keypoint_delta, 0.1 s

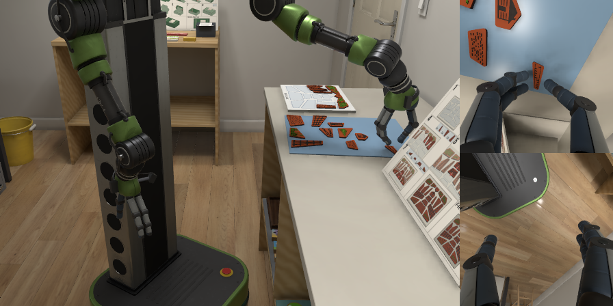R -264 696 1005, 5 99 -14, 64 -14 -76, 126, tips 0 -75 146, 12 74 147, -12 74 147. L 463 484 1118, 0 100 0, 99 0 11, 24, tips 0 21 145, 12 -20 147, -12 -20 146. Base. Camera 1347, 0 43 90, 100 -1 0

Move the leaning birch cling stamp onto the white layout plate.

R500500500i500500500m500500500 L500513502495499498510500500t500495499i500505499m500504499 B500500500
